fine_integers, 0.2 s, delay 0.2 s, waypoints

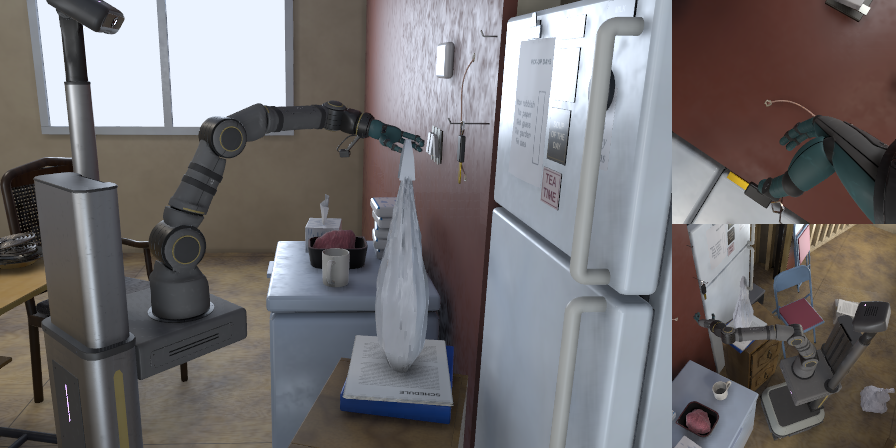R 553 -272 1273, -19 -93 -32, 98 -21 1, 53, tips 13 7 105, 17 72 105, 4 74 105. Camera -647 -1139 1465, 71 66 -25, 68 -73 1
55303,-27183,127257,16211,13031,-11524,5309,1292,694,10462,1730,7163,10518,357,7362,10507

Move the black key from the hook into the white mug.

54933,-32197,132130,14233,11830,-12911,5417,1290,576,10472,1731,7284,10517,352,7368,10505
